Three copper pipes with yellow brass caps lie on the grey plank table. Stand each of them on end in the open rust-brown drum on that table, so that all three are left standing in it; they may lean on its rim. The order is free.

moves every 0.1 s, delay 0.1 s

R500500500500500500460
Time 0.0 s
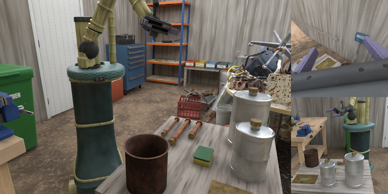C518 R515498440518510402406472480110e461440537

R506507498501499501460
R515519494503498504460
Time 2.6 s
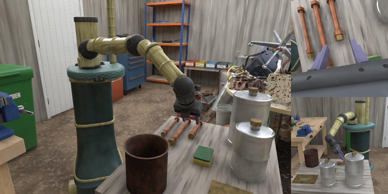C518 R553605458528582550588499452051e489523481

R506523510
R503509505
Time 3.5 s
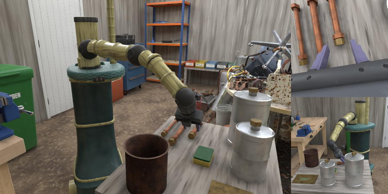C518 R555612461528582550588498453051e491529483

R508526515
R508527515500500499500
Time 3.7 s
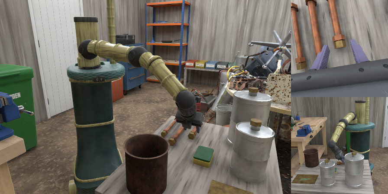C518 R557617464528582550588499453051e492533484

R507521512
R505512508
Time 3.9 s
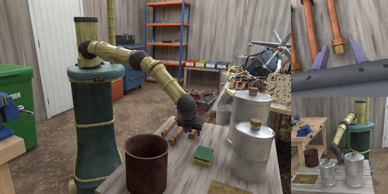C518 R558623467529582550588498453051e492537485

R502505504
R500501501
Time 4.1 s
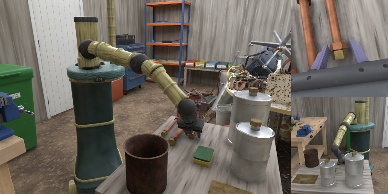C518 R559625469529582550588498453051e492538486

hold
hold
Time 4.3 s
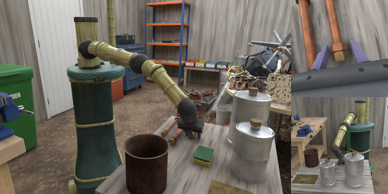C518 R559625469529582550588498453051e492538486

hold
R500500500500500500460
R500500500500500500460
R500499500500500500460
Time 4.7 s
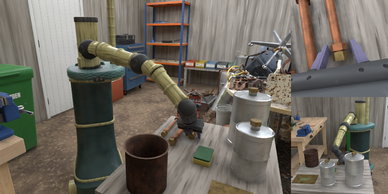C518 R559625469529582550588498453041e492538486

R500499500500500500464
hold
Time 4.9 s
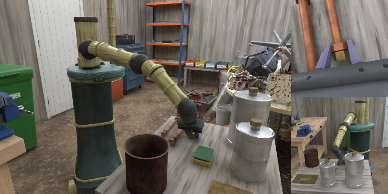C518 R559625469529582550588498453036e492538486

R499490499
R498476497
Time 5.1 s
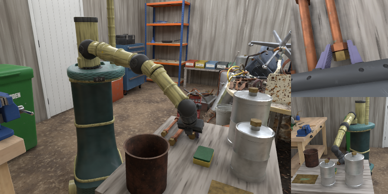C518 R559624469529582550588498453036e493536486

R495462493497499501500
R490455488494499502500
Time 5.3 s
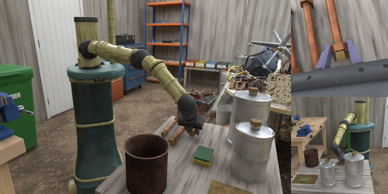C518 R558616467528583548588497453036e494527486

R487454483490498503500
R485458479486497505500
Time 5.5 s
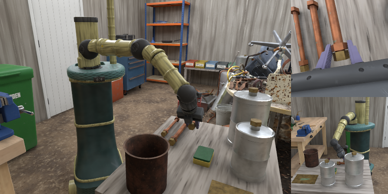C518 R555606463526587542589496454036e494515488

R483463477484497506500
R483465476484497506500
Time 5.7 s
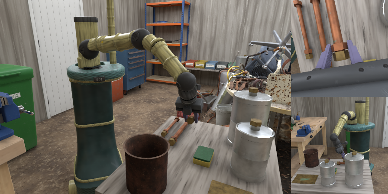C518 R552598458521592532590494457036e495505492

R482467474484497506500
R481468473483497506500
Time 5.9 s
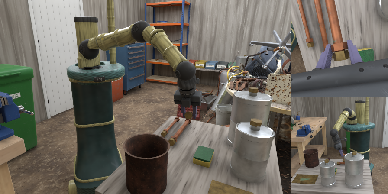C518 R548591452516597521591493460036e495498495

R481468471483498506500
R480469471483498506500
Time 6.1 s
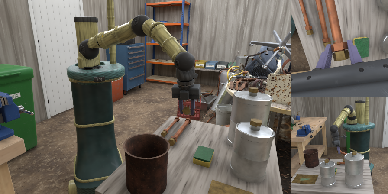C518 R544584446512599508592492463036e495492499

R480470471483497506500
R479471470483497506500e503486517
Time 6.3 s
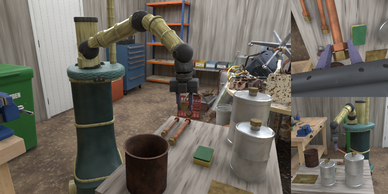C518 R539577439507600495594491466036e494487502

R479471469483497506500e506491518
R479472468483497506500e506494517
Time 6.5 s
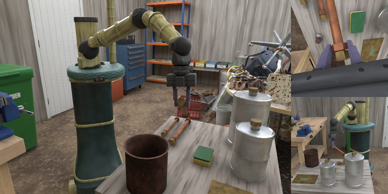C518 R535571432503598482595491469036e495485506

R478472468483497506500
R477474468483497506500e505498512
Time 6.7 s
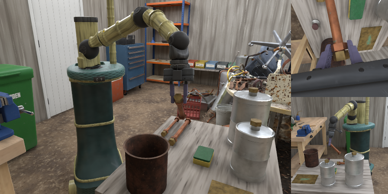C518 R530565425499595470596492473036e496484509

R477474467483497506500e506501511
R478475466483497506500
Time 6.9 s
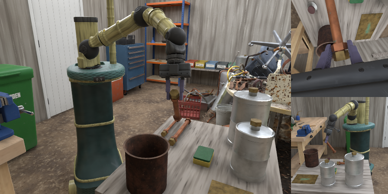C518 R525559418496590458597493476036e497484512

R477476465483498506500
R476478465483498506500
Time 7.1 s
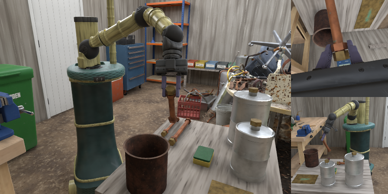C518 R520554410493584446597494478036e498484513

R475480465483497506500
R475481464483497506500
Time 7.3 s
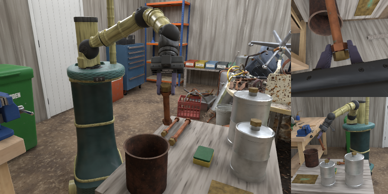C518 R515550402491576435598496481036e498484513

R473486462484497505500
R471491459485498505500
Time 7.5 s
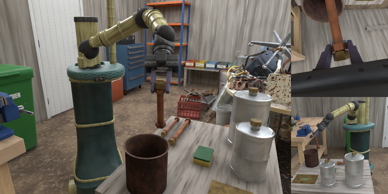C518 R509546394490567426599498484036e498486511

R473499462489498504500
R479509470494499502500
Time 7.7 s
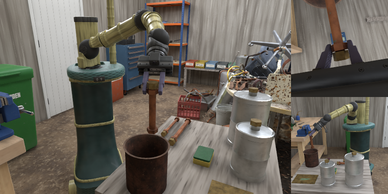C518 R503546385488560421599500485036e497489506

R487510483
R495505496
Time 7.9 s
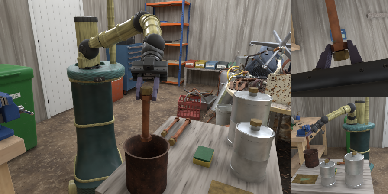C518 R500548381488558420599500486036e496491502

R499500500
R499500499500500500500
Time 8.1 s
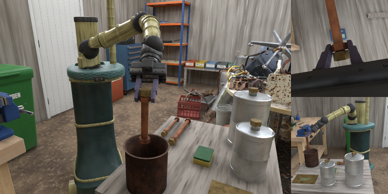C518 R500549381489558419599500486036e496491502

hold
R499499500
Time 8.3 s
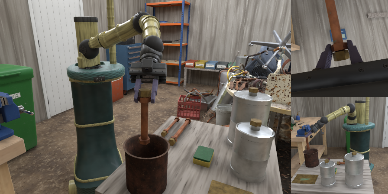C518 R500549380489558419599500486036e496491502

R500506500
R502517500
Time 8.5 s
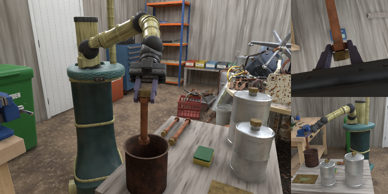C518 R499550380489558419599500486036e496492501

R503529500
R503538501499500499500
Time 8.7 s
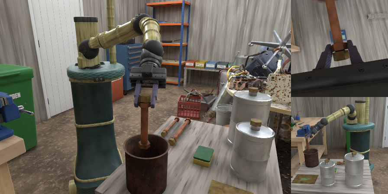C518 R500556380489558419599500486036e497496501

R501544501
R500546501
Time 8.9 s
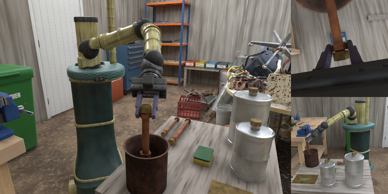C518 R500566380489558419599499486036e499502500

R500546501
R500544500
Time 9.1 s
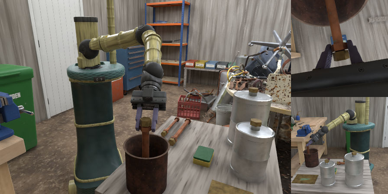C518 R500576380489558419599499486036e500509498

R500538500
R500529501
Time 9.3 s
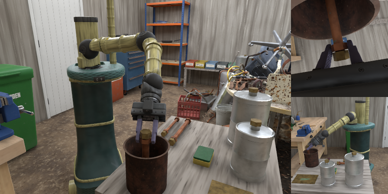C518 R500586380489558419599499486036e500516497

R500519501
R500511501
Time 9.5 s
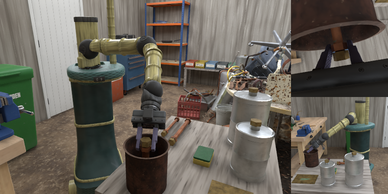C518 R500590380489558419599499486036e500520497

R500505501
R500502501
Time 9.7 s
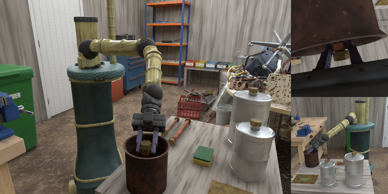C518 R500591380489557419599498486036e500521497

hold
R499502500
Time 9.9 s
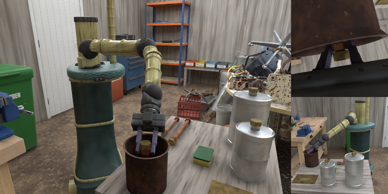C518 R500591380489557419599498486036e500521497

R500502501
R500499500500500500500
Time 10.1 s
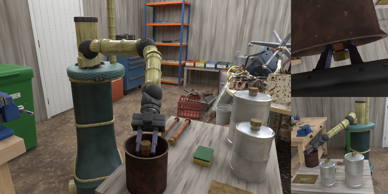C518 R500591380489557419599498486036e500521497

hold
hold
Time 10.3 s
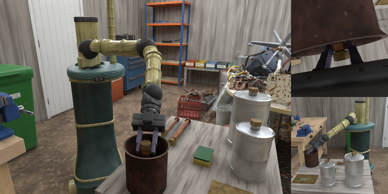C518 R500591380489557419599499486036e500521497

hold
hold
R499500500500500500517
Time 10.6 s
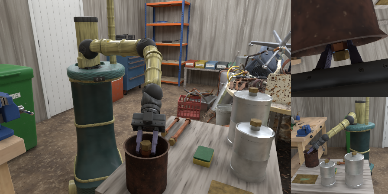C518 R500591380489557419599498486036e500521497

hold
hold
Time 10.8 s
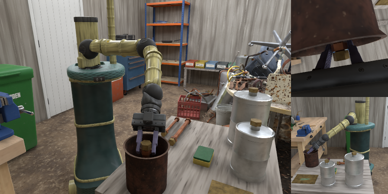C518 R500591380489557419599499486053e500521497

hold
hold
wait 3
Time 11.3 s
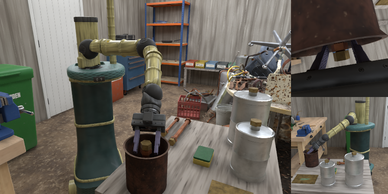C518 R500591380489557419599499486053e500521497

R499499500501501500500
hold
hold
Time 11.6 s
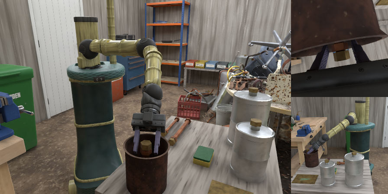C518 R500591380489558419599499485053e500521497

hold
R501492512
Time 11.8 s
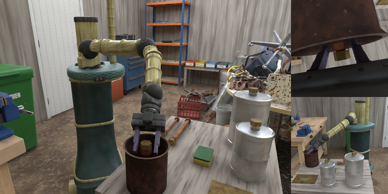C518 R500591380489558419599499485053e500521497

R503484524501500500500
R506475533504501498500
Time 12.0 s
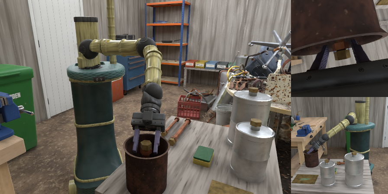C518 R500589383489558420599499485053e502515501

R507471537509502497500
R506478536514502496500
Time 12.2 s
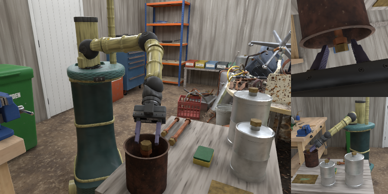C518 R502583391489562422599497484053e503505506

R505488533516503495500
R505494532517504495500
